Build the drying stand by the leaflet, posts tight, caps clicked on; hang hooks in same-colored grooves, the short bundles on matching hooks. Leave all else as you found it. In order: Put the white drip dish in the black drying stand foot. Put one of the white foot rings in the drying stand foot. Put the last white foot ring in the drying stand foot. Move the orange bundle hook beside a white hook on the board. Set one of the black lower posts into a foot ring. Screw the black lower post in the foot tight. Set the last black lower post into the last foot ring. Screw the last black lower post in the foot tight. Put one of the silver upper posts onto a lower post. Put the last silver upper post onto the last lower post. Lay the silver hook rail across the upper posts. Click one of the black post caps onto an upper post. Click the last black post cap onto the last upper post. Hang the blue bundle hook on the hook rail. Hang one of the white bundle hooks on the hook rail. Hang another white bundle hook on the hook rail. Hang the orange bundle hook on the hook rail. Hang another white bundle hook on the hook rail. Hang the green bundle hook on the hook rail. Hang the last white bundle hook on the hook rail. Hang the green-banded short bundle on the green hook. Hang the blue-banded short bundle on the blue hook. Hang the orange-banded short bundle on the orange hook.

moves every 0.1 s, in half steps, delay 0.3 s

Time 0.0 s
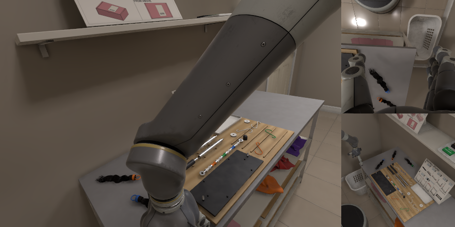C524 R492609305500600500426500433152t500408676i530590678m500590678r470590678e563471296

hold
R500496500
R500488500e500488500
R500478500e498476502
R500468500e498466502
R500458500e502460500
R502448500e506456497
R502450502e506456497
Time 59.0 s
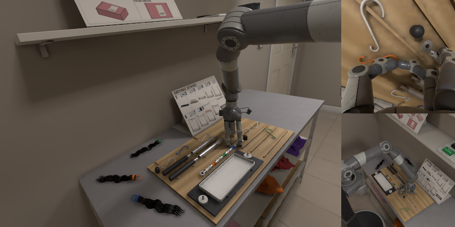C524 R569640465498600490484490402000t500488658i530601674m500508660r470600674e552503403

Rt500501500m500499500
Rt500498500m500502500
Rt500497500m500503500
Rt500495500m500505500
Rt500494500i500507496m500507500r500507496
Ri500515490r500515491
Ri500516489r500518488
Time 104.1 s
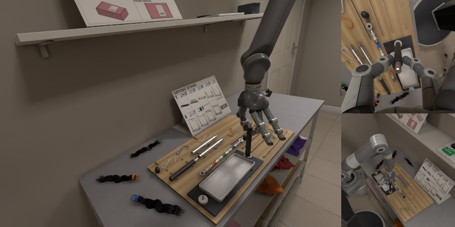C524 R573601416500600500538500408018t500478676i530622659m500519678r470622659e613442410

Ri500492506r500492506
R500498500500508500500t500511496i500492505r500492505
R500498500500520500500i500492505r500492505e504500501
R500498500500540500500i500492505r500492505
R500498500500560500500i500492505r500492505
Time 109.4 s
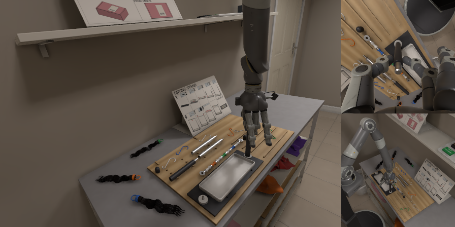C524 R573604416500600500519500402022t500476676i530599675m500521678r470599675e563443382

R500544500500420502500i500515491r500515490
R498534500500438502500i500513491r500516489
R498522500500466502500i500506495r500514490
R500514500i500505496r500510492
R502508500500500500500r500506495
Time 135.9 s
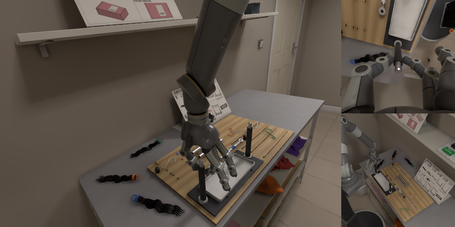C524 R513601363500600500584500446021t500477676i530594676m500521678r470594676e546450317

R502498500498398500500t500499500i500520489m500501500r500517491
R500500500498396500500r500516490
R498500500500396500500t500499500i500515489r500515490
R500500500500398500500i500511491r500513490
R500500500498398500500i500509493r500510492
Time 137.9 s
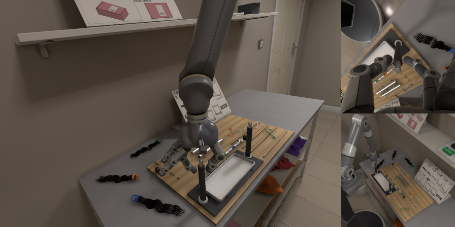C524 R513601363500600500403501476027t500474676i530624657m500524678r470624657e555442363

R500500502500398500500
R500500500500396500500
R500500500500396500500
R500500500500398500500
R500500500500398500500
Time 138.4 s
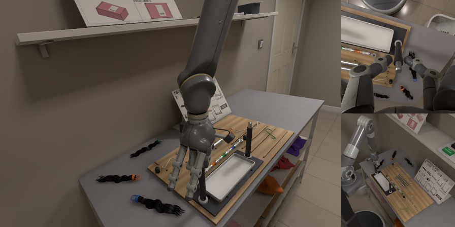C524 R513601363500600500459500409027t500474676i530624657m500524678r470624657e558444374

R500500500500398500500
R500500500498398500500
R500500500498398500500
R500500500500400500500
R500500500500406500500
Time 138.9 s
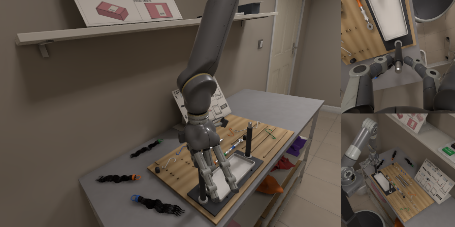C524 R513601363500600500555500417027t500474676i530624657m500524678r470624657e561447384

R500500500500440500500
hold
R500500500500498500500
hold
hold
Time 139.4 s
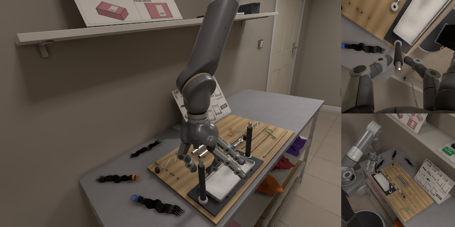C524 R513601363500600500598500478027t500474676i530624657m500524678r470624657e563450389

Rt500503500m500497500
Rt500505500m500495500
hold
Rt500505500m500495500
Rt500501500m500499500
Rt500504499i500498501m500493498r500499501
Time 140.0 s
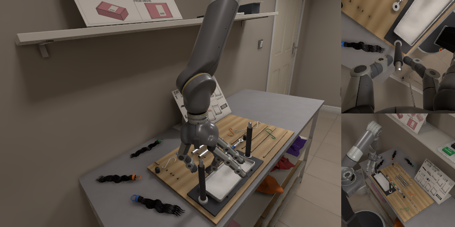C524 R513601363500600500598500478020t500477676i530624657m500521678r470624657e563450389

Rt500508497i500494505m500486495r500493506
Rt500511495i500493506m500481492
Ri500492506m500483493r500492506
Rt500512496i500492506m500482493r500492506
Rt500511496i500492506r500492506
R500498500500508500500i500492505r500492505
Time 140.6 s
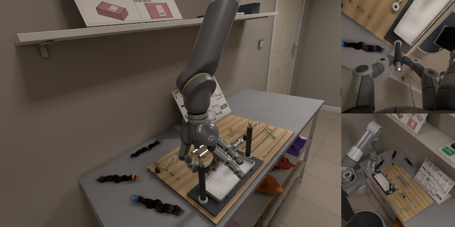C524 R513601363500600500597500478016t500479675i530616664m500519678r470616664e563450389

R500498500500520500500i500492505r500492505
R500500500500540500500i500492505r500492505
R500500500500560500500i500492505r500492505
R500498500502580500500i500492504r500492505
R500498500502594500500
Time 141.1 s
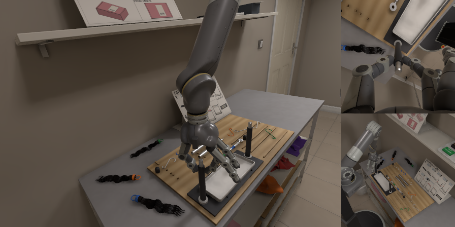C524 R513601363501600500590499456016t500479675i530604672m500519678r470605671e562449388

R500498500500600500500
R500500500500602500500i500496502r500499500
R500500502500604500500
R500498500502602500500
R500498500502602500500i500499500r500498501
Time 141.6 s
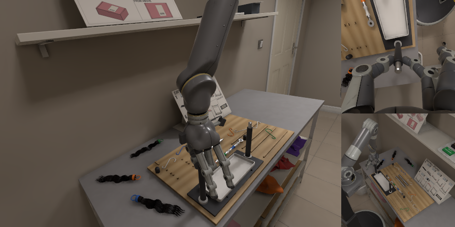C524 R513601363501600500528500404016t500479675i530597675m500519678r470598676e559446380

R500500502500602500500
R500500502500602500500
R500498502500602500500
R500500502502602500500
R500500502502602500500
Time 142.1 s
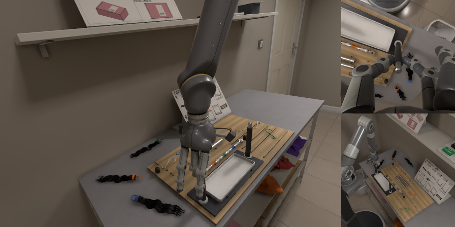C524 R513601363500600500427500431016t500479675i530594676m500519678r470596676e557443370

R500498502500602500500
R500500502500602500500
R500500502500602500500
R502498502500602500500
R502500502500602498500
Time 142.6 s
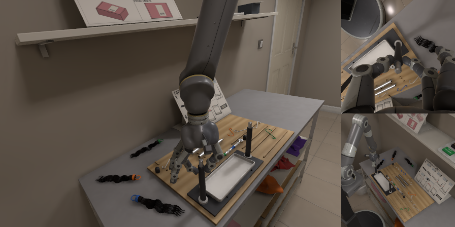C524 R513601363500600500401500514016t500479675i530594676m500519678r470596676e554442360

R502500502500602498500
R502500502502600500500
R502500500502600500500
R502500500500602500500e494502469
R502500500500602500500
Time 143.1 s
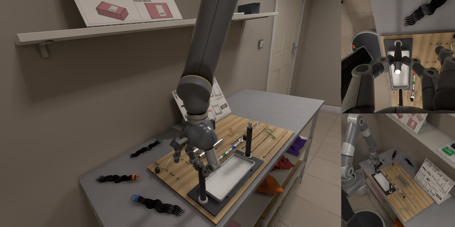C524 R513601363500600500467500594016t500479675i530594676m500518678r470596676e551442349

R502500500500602500500
R502500500500602500500
R500500500502600500500
R500500500502600500500
R500500500500602500500
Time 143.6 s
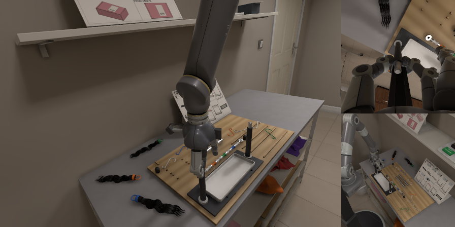C524 R513601363500600500562500579016t500479675i530594676m500518678r470596676e549443339

R500500500500602500500
R500500500502600500500
R500500500502600500500e492518451
R500500500500602500500
R500500500500598500500
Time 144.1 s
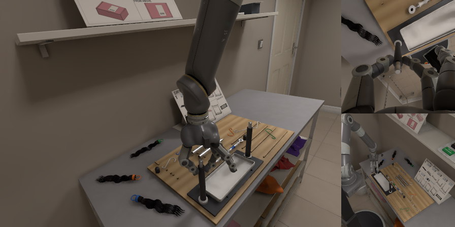C524 R513601363500600500600500502016t500479675i530594676m500518678r470596676e547447325

R500498500500562500500
hold
R500500502500502500500
hold
Rt500509497m500486495
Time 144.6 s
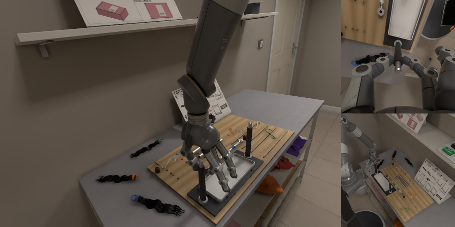C524 R513601363500600500579500438016t500479675i530594676m500518678r470596676e546451316

Rt500503499m500494498
R500498500500496500500t500499500m500501500
R500500500500492500500t500498500m500502500
R500500500500488500500t500497500m500503500
R500500500500472500500t500497500
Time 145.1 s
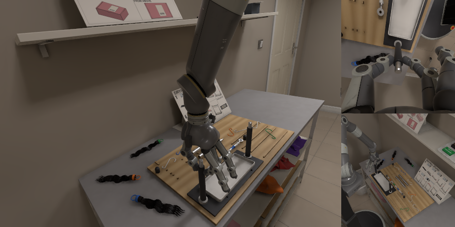C524 R513601363500600500580500440019t500478676i530594676m500520678r470596676e546451316

R500500500500452500500t500497500m500502500
R500500502500428500500i500510495m500502500r500510495
R500500500500406500500i500517491r500517490
R502498500500398500500i500517491r500517490
R502498500500398500500i500516489r500515490
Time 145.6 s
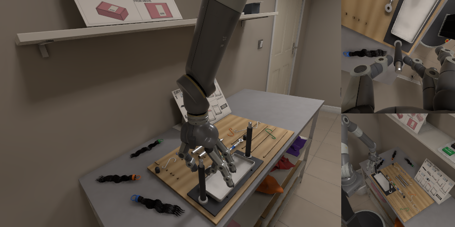C524 R513601363501600500599500483026t500474676i530599674m500523678r470600674e546449321

R500500500498398500500i500514490r500513490
R500500500498396500500i500511491r500510492
R500500500500396500500i500507494
R500498500500398500500r500504497
R500498500498398500500i500505496e509492552
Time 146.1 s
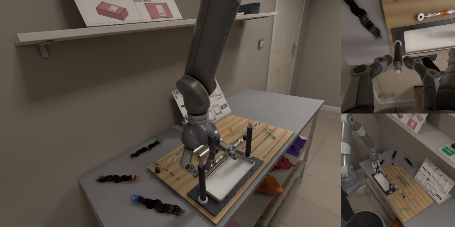C524 R513601363500600500567499575027t500474676i530622659m500524678r470622659e548444335

R500500500498398500500i500505496
R500500502498398500500
R500500500500398500500r500502498
R500500500500398500500
R502500500500398498500
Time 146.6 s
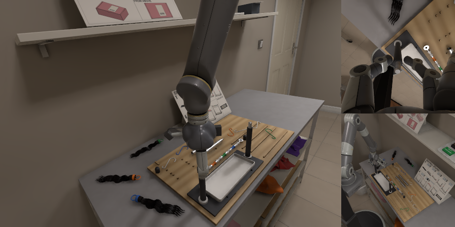C524 R513601363500600500482500598027t500474676i530624658m500524678r470623658e551442347

R502500500498398498500
R500500500498398500500
R500500500498398500500
R502500500500398500500
R500500500500398500500
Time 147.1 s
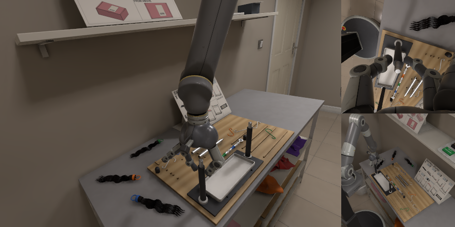C524 R513601363500600500407500538027t500474676i530625657m500524678r470623659e553441357

R500500500500398500500
R500500502500398500500
R502500500498398500500
R500500500498398498500
R500500500500398500500
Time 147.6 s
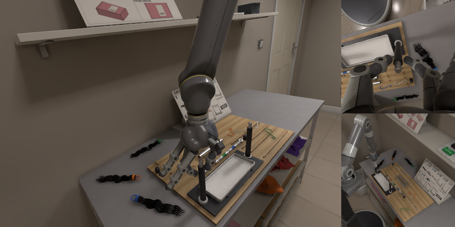C524 R513601363500600500425500434027t500474676i530625657m500524678r470623659e555442367

R500500500500398500500
R500500500500396500500
R500500500500396500500
R500500500500398500500
R500500500498398500500
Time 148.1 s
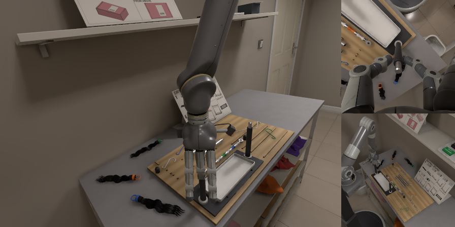C524 R513601363500600500516500401027t500474676i530625657m500524678r470623659e558445378

R500500500498398500500
R500500502500398500500
R500500500500404500500
R500500498500436500500
R500500500500476500500
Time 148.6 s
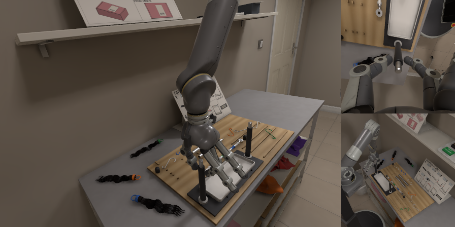C524 R513601363500600500591500459027t500474676i530625657m500524678r470623659e562449387

hold
hold
Rt500502500m500497500r500502498
Rt500505500m500494500
hold
Rt500505500m500494500
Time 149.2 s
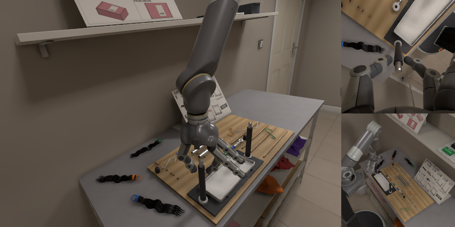C524 R513601363501600500598500478026t500474676i530625657m500524678r470623659e562450389

Rt500499500m500498499
Rt500503499i500499501m500492497r500502498
Rt500508497i500495504m500486494r500498502
Rt500512495i500492507m500481492r500494505
Rt500511496r500492507
Ri500492506r500492506
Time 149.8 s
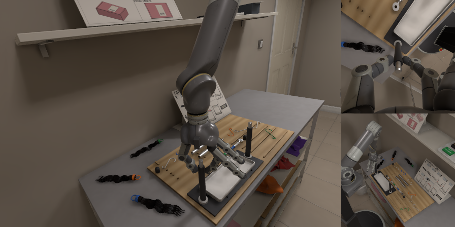C524 R513601363501600500597499478017t500478676i530622660m500519678r470620661e562450389

Ri500492506r500493505
R500498500500508500500i500492505r500494504
R500498500500518500500i500492505m500482493r500494504
R500498500500538500500i500493504
R500498500500558500500i500492505r500496502e497494490
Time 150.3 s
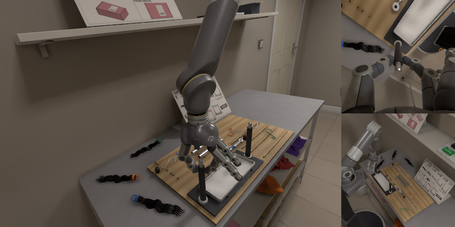C524 R513601363501600500597499475016t500479675i530611668m500519678r470610669e562450389

R500500500500578500500
R500500500502594500500i500494503r500498501
R500498500502600500500i500497501r500496502
R500498500500602500500
R500500500500602500500i500497501r500496502
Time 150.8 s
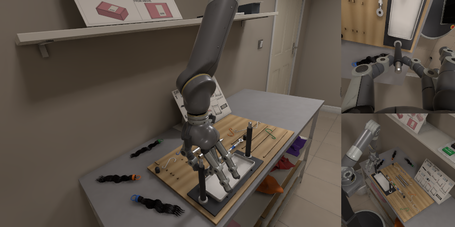C524 R514601363501600500564500423016t500479675i530601674m500519678r470604672e560448384

R500498502502602500500i500496502r500496502
R500498502502602500500
R500500502500602500500
R500498502500602500500
R500498502502602500500
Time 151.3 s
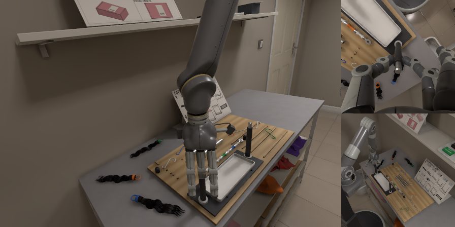C524 R513601363501600500462500408016t500479675i530595676m500519678r470598675e557444374

R500500502502602500500
R500500502500602500500
R500498502500602500500
R500498502500602500500
R500500502502602500500
